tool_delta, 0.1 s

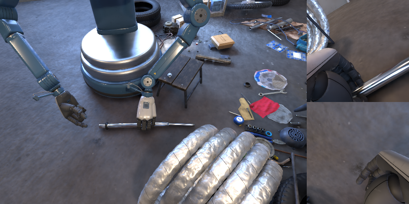R -398 834 575, 85 20 -49, -24 97 -2, 37, tips 21 26 176, 22 107 178, 9 62 105, -14 57 94, -30 56 84. L -105 979 639, -15 99 -7, -2 7 100, 23, tips 21 -43 176, 29 -88 178, 6 -88 178, -18 -88 173, -39 -85 155. Camera 1002, -2 77 64, 100 3 0

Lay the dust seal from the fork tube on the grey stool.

R500500500500500500501t500500500i500500500m500500500r500500499l500500500 L502494484501505499485t502474492i499515495m500507497r500504498l500500500
